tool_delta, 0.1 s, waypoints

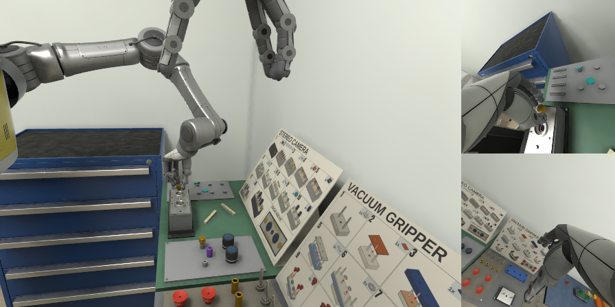R -9 11 340, 0 100 0, 98 0 19, 104, tips 9 -10 133, 25 112 135, 7 113 135, -11 113 131. L -156 417 886, 0 100 0, 73 0 -68, 23, tips 15 -31 134, 26 -70 135, 6 -70 135, -11 -43 71. Base. Camera 509, 1 32 95, 100 -4 0

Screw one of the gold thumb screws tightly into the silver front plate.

R501500500500500500500 L501500499500499443501t500500500i500500500m500500500r500500499 B501500500
